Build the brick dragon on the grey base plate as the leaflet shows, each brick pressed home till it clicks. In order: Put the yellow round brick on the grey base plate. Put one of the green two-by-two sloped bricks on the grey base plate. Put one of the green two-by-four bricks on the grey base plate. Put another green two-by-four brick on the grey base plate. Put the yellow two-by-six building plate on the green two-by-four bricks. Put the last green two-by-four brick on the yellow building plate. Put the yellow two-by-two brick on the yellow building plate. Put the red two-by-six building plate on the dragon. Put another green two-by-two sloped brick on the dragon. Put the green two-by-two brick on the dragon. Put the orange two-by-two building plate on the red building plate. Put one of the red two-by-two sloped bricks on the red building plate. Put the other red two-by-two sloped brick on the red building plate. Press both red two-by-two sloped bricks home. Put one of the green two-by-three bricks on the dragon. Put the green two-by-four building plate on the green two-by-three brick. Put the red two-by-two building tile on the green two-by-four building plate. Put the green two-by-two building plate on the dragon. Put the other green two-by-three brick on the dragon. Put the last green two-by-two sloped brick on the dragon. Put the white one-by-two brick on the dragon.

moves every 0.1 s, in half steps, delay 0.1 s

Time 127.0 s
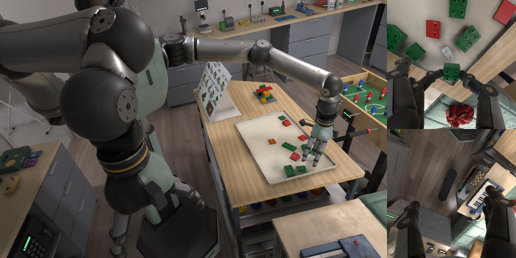C537 R472587308500600500573500569126t500425645i523574647m500574647r477574647e415521359 L604691446500600500576500565025t500522645i523420644m500479646r477418643e552589495

L478488618498514501500r500503501
L478488618498514501500
L477488616501514502500
L478488618501514502500
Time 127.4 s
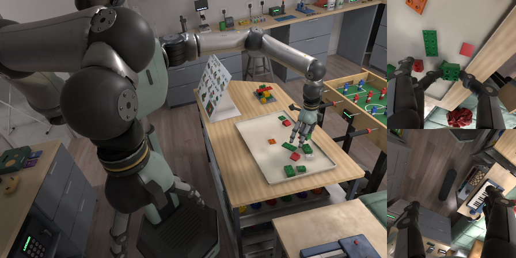C537 R472587308500600500573500569126t500425645i523574647m500574647r477574647e415521359 L600689468501600499581500558025t500522645i523422645m500479646r477421644e551586515

L481488614500514500500
L481488618500514500500
L479488615500514500500
L480488617500514500500
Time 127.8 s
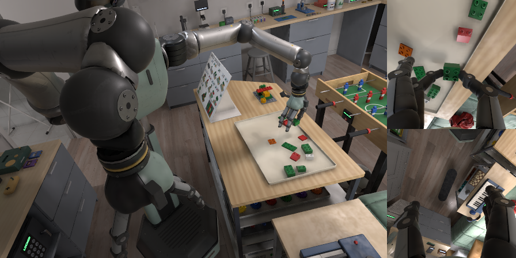C537 R472587308500600500573500569126t500425645i523574647m500574647r477574647e415521359 L596686497500600500588500548025t500522645i523422645m500479646r477421644e541582540

L480488617500512500500
L481488614500512500500
L481488618500514500500
L480490617500514500500
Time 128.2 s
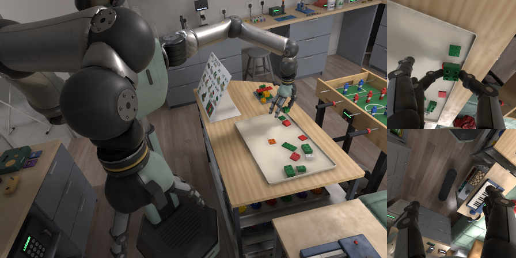C537 R472587308500600500573500569126t500425645i523574647m500574647r477574647e416521359 L592685520500600500592500540025t500522645i523422645m500479646r477421644e533581552

L480490617500512500500
L480488617500512500500
L481488614500514500500e466496529
L480490617500514500500e469500523
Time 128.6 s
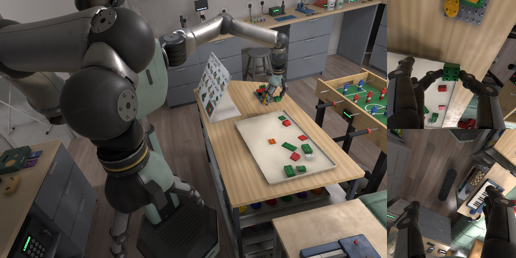C537 R472587308500600500573500569126t500425645i523574647m500574647r477574647e416521359 L588682549500600500596500529025t500522645i523422645m500479646r477421644e521578563

L480494612500512500500
L481496605502512499500
L485498592502510499500
L489506565502508499500
